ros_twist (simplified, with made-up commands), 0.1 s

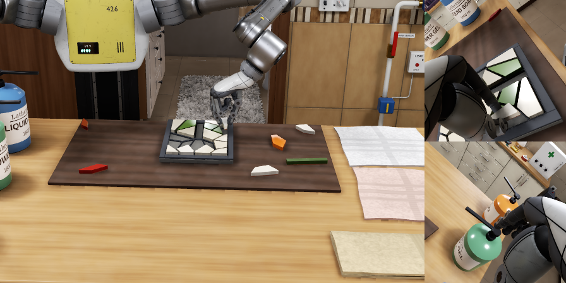R 614 -238 321, 0 0 -100, 100 0 0, 104, tips 9 -10 133, 25 112 135, 7 113 135, -11 113 131. L 582 339 62, 0 0 -100, 4 100 0, 2, tips 16 -38 134, 18 -64 135, 7 -49 68, -11 -47 60. Base. Camera 2103 88 733, -89 13 -43, 13 99 1

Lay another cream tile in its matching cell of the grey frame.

right_twist: {linear: {x: 0.000, y: -0.004, z: -0.001}, angular: {x: 0.00, y: 0.00, z: 0.00}}
right_gripper: {position: 0.104}
right_thumb: {thumb_x: 0.000, thumb_y: 0.000, thumb_z: 0.000}
right_index: {index_x: 0.000, index_y: 0.000, index_z: 0.000}
right_middle: {middle_x: 0.000, middle_y: 0.000, middle_z: 0.000}
right_ring: {ring_x: 0.000, ring_y: 0.000, ring_z: 0.000}
left_twist: {linear: {x: 0.006, y: 0.006, z: -0.031}, angular: {x: -0.59, y: 0.05, z: 0.00}}
left_gripper: {position: 0.000}
left_thumb: {thumb_x: 0.000, thumb_y: 0.000, thumb_z: 0.000}
left_index: {index_x: 0.000, index_y: 0.000, index_z: 0.000}
left_middle: {middle_x: 0.000, middle_y: 0.000, middle_z: 0.000}
left_ring: {ring_x: 0.000, ring_y: 0.000, ring_z: 0.000}
cmd_vel: {linear: {x: 0.000, y: 0.000}, angular: {z: 0.00}}
